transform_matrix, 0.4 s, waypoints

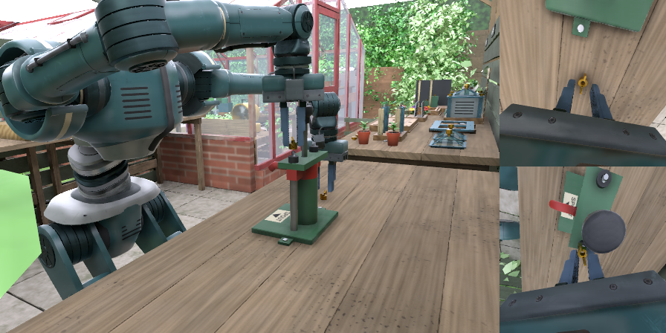R 431 41 999, 0 1 -100, 88 48 0, 16. L 411 280 836, 1 0 -100, -100 3 -1, 28. Base. Camera 711 -589 1118, -50 83 -24, 86 51 -4
right matrix: -0.483 0.875 0.002 0.431 0.875 0.483 0.005 0.041 0.004 0.005 -1.000 0.999; gripper: 0.016
left matrix: -0.029 -1.000 0.006 0.411 -1.000 0.029 -0.003 0.280 0.002 -0.006 -1.000 0.836; gripper: 0.028
base: 0.000 0.000 0.000

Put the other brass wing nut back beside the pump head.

right matrix: -0.483 0.876 0.002 0.430 0.876 0.483 0.006 0.042 0.004 0.005 -1.000 0.990; gripper: 0.000
left matrix: -0.038 -0.999 0.006 0.412 -0.999 0.038 -0.003 0.280 0.002 -0.006 -1.000 0.820
